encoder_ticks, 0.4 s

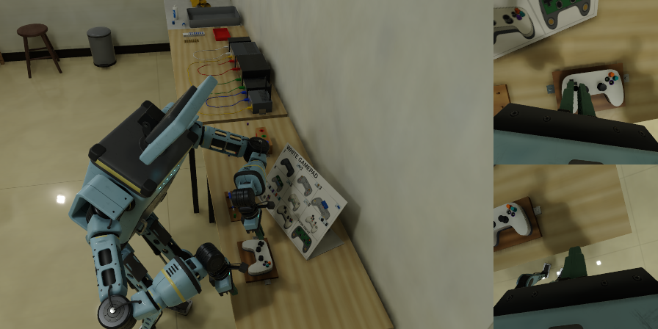R joints 86 51 -60 117 -115 85 29, 512 -215 124, 31 17 -93, 49 -87 0, 0. L joints 99 25 -83 110 -126 96 95, 502 78 93, 35 7 -93, 23 -97 1, 9. Torso joints 407. Base. Camera 834 -958 1364, -28 72 -64, 93 38 2
3028,2628,1369,3379,742,3017,2380,0,3177,2330,1106,3297,615,3146,3128,9,407,0,0,2048

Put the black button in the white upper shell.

3029,2628,1370,3380,743,3018,2380,0,3193,2219,1066,3130,581,3032,2985,6,406,0,0,2048
